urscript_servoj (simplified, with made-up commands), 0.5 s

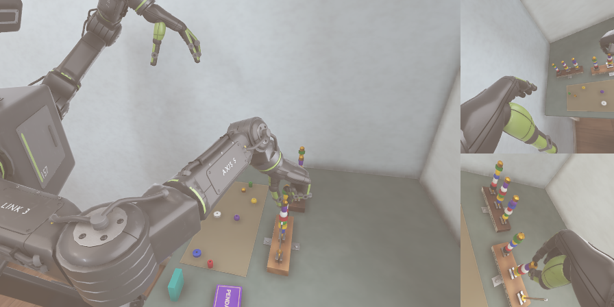R joints 86 37 -82 83 64 -66 39, 627 -168 145, 0 0 -100, 99 17 0, 3, tips 14 35 124, 16 62 126, 6 44 77, -10 41 68, -21 40 61. L joints 137 39 -89 101 -81 96 -118, 425 141 438, 0 0 -100, -100 0 0, 96, tips 15 12 123, 21 -106 124, 4 -106 125, -13 -107 122, -28 -104 102. Torso joints 372. Base. Camera 393 -632 544, 19 86 -47, 97 -24 -4
right: servoj([1.5071, 0.6435, -1.4266, 1.4438, 1.1098, -1.1519, 0.6883])
right: rq_move(246)
right: set_thumb([0.014, 0.035, 0.124])
right: set_index([0.016, 0.062, 0.126])
right: set_middle([0.006, 0.044, 0.077])
right: set_ring([-0.010, 0.041, 0.068])
right: set_little([-0.021, 0.040, 0.061])
left: servoj([2.3938, 0.6873, -1.5546, 1.7674, -1.4117, 1.6700, -2.0516])
left: rq_move(0)
left: set_thumb([0.015, 0.012, 0.123])
left: set_index([0.021, -0.106, 0.124])
left: set_middle([0.004, -0.106, 0.125])
left: set_ring([-0.013, -0.107, 0.122])
left: set_little([-0.028, -0.104, 0.102])
set_torso([0.372])
set_base([0.000, 0.000, 0.0000])

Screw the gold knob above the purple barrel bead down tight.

right: rq_move(228)
right: set_thumb([0.010, 0.030, 0.124])
right: set_index([0.021, 0.065, 0.126])
right: set_ring([-0.010, 0.041, 0.067])
